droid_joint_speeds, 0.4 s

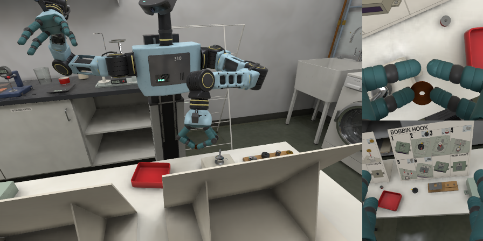R joints 97 120 -33 129 -66 81 -62, 316 -404 444, 86 1 -51, -7 -99 -14, 112, tips 19 -66 131, 19 66 131, -19 66 131, -19 -66 131. L joints 80 19 -77 90 -115 83 -47, 543 -14 114, 34 -17 -93, -45 -89 0, 5, tips 19 11 106, 19 -9 106, -19 -17 109, -19 16 109. Torso joints 676. Base. Camera 1021 -173 485, -87 20 -46, 25 97 -4

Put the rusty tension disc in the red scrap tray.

[0.00, 0.00, 0.01, 0.00, 0.00, 0.00, 0.00, 0.00, 0.000, 0.000, 0.000, 0.000, 0.000, 0.000, 0.000, 0.000, 0.000, 0.000, 0.000, 0.000, -0.03, -0.63, -0.13, -0.52, -0.06, -0.21, -0.19, 0.96, 0.000, 0.000, 0.000, 0.000, 0.000, 0.000, 0.000, 0.000, 0.000, 0.000, 0.000, 0.000, 0.000, 0.000, 0.000, 0.000]
